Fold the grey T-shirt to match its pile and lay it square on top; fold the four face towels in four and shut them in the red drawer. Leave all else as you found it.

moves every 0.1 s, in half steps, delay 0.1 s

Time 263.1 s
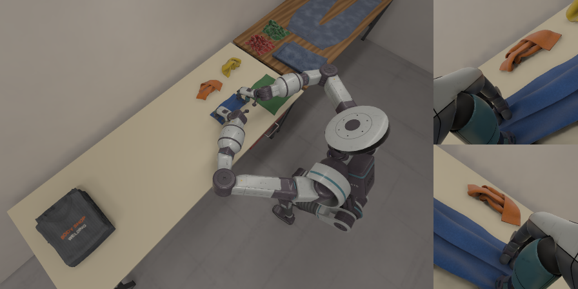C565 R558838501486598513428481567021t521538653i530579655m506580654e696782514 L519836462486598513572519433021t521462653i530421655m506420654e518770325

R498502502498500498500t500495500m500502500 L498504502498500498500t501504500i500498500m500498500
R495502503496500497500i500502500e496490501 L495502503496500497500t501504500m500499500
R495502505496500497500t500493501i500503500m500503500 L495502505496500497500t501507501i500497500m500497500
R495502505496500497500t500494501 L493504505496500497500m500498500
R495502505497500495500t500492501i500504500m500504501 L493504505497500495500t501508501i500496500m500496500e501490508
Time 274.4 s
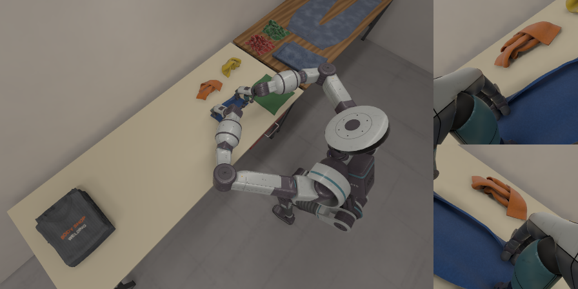C565 R558838502496600504427494568040t521527653i530586655m506590654e691779513 L517837465495600504573506432046t521477653i530411655m506410654e519768331

R495504503498500500500t500491500i500505500m500505500 Lt500506500
R495504503t500490500i500506500m500507500 L497506504t500507500i500496500m500496500
R497504506t501492500 L497506504500500498500
R495504505t501489500i500507500m500507500 L497504504t500506500i500497500m500497500
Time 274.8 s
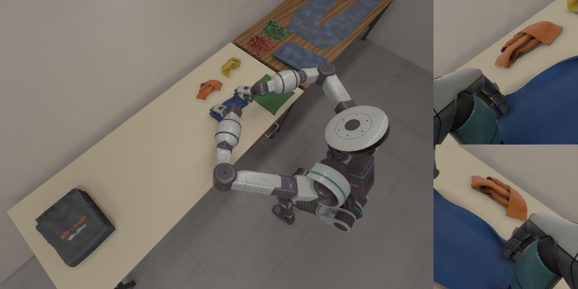C565 R557838502496600503427495568054t521520653i530593655m506597654e691779513 L516837466495600504573506432055t521482653i530406655m506406654e519768332

R495504503500500498500i500504500 L497504504t501505500i500497500
R495504503t500490500i500507500m500507500 L497504504t501505500i500496500m500496500
R497504504i500504500 L495504503498500500500i500497500m500496500
R497504506t500490500i500508500m500507500 Lt501505500i500496500m500495500
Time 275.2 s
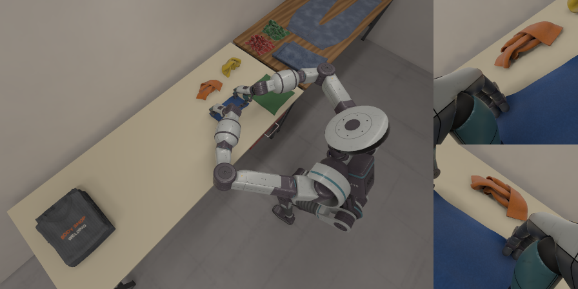C565 R556838503497600503427495568068t522512653i530599655m506603654e690779513 L515837466496600504573506432062t521485653i530403655m506403654e519768332

R497504506t500493500 L497504504m500495500
R497504504t500491500i500508500m500507500 L497504504t500505500i500496500m500495500
R495504503 L497504504i500496500m500496500
R495504503t500493500i500504500m500505500 L497504504t501504500i500495500m501495500
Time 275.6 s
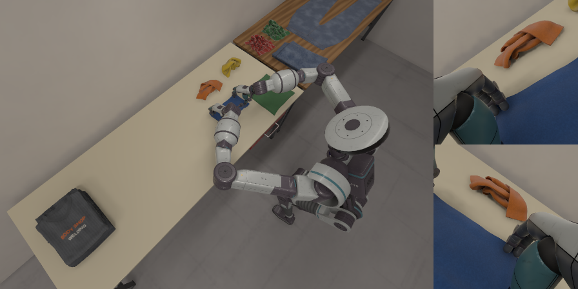C565 R555838504497600503427495568083t522505653i530607655m506611654e689779513 L515837467497600503573505432070t521489653i530399655m506397654e519768333

R495504503498500500500t500494499i500503500m500501500 L495504503
R497504504t500495499m500499500 Lt501504500i500497500m500498500
R497502506t500495500i500504500m500500501 L495504503t501504500i500497500
R495502505m500501500 L497504504500500500500t501504500
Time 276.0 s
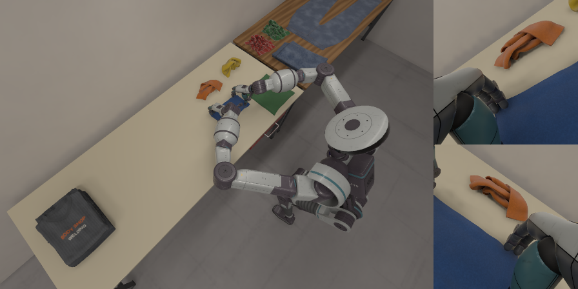C565 R554839505497600502427497568094t522498652i530611655m506614654e688779513 L514837467497600503573505432078t522492653i530395655m506393654e519768334

R495502503i500503500 L497504504m500499500
R495502503t500498500i500503500m500502500 L495504503t501504500i500498500m500498500
R495502503i500503500m500503500 L495504503500500500500t500503501
R495502505t500498500i500504500m500504500 Lt500504501i500496500m500497500
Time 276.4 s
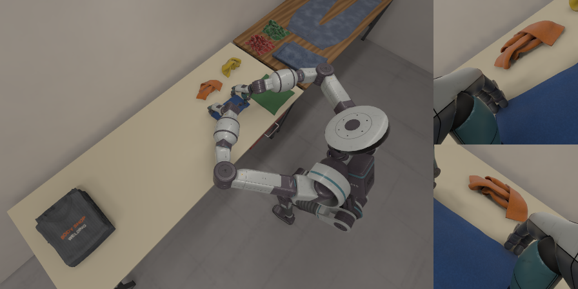C565 R553839505497600502427497568100t521495653i530615655m506615654e688779513 L513837468497600503573504432083t522495653i530392655m506392654e519768334

R495502505 L497504504t500502500i500498500
R495502505t500499500i500504500m500504500 Lt500504500i500496500m500496500
R495502503t500500501i500502500 L495504503500500500500t500504500i500496500m500496500
R495502505500500500500t500499501i500504500m500504500 Lt500504500m500496500
